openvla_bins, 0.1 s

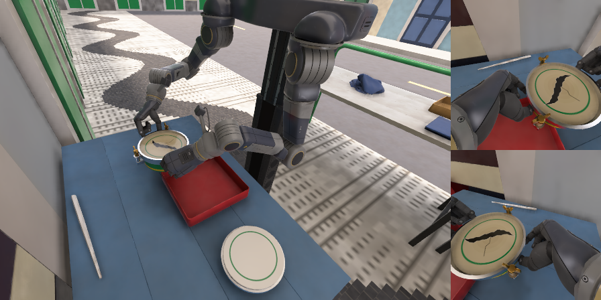R -270 -47 761, 30 93 20, -78 36 -52, 16, tips 13 25 124, 15 68 125, 6 44 72, -10 41 65, -22 40 59. L -170 46 662, -38 30 88, 83 -32 46, 16, tips 13 -25 124, 15 -68 125, 6 -44 73, -10 -40 65, -21 -39 58. Base. Camera 577, 7 -77 -64

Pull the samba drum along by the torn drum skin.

128 128 128 128 128 128 41 128 128 128 128 128 128 128 128 128 128 128 128 128 128 128 128 128 128 128 128 128 41 128 128 128 128 128 128 128 128 128 128 128 128 128 128 128 127 127 128
